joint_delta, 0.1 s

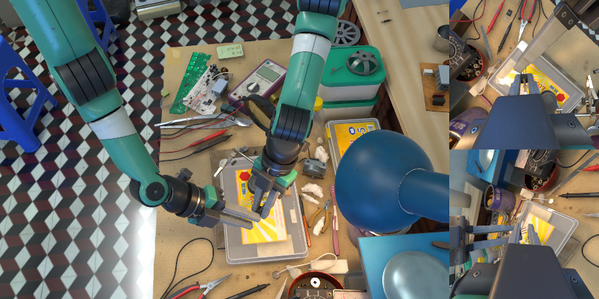R joints -30 3 38 83 -38 -53, 176 73 138, 9 76 -64, 27 -64 -72, 16. L joints -24 -23 84 11 -42 -28, 150 98 132, 24 -25 -94, -71 -71 0, 15. Torso joints 409. Base. Camera 514 39 962, -54 -1 -84, 9 99 -6

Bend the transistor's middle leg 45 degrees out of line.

R498492521485500521500 L500500500500500500486 B500500500
